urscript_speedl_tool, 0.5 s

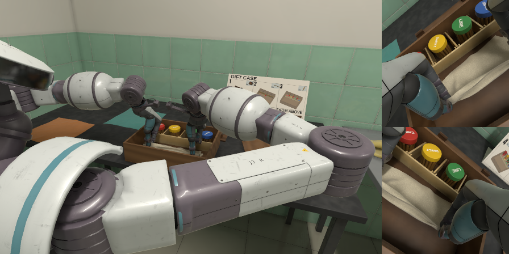R 22 494 814, -5 97 -25, 21 25 94, 0, tips 21 47 154, 25 65 155, 9 56 78. L -161 493 873, -9 97 -24, -37 -25 -89, 0, tips 21 -46 153, 25 -64 155, 9 -56 79. Base. Camera 1334, 1 43 90, 100 -3 0

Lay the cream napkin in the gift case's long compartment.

speedl(in_tool([0.003, -0.021, 0.024, 0.14, 0.01, 0.00]), a=5) # right
rq_move(255) # right
set_thumb([0.000, 0.000, 0.000]) # right
set_index([0.000, 0.000, 0.000]) # right
set_middle([0.000, 0.000, 0.000]) # right
speedl(in_tool([0.001, 0.023, 0.024, -0.15, 0.00, 0.00]), a=5) # left
rq_move(255) # left
set_thumb([0.000, 0.000, 0.000]) # left
set_index([0.000, 0.000, 0.000]) # left
set_middle([0.000, 0.000, 0.000]) # left
set_base([0.000, 0.000, 0.000])
